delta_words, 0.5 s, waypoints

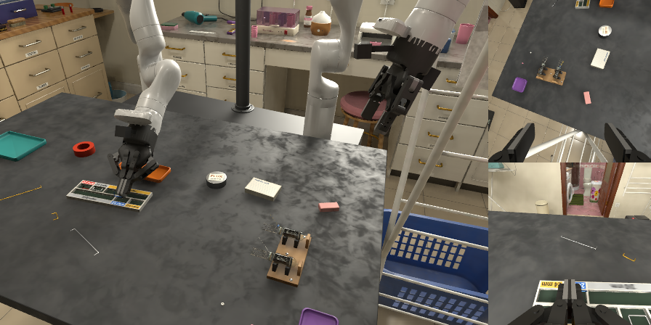R -272 495 637, -19 55 -81, -97 0 22, 0. L 244 294 581, -37 92 -16, 6 19 98, 85. Camera 536, 0 56 83, 100 -1 0

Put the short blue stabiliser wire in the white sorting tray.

R right 2 down 12 tipnear 2 open 10 L right 0
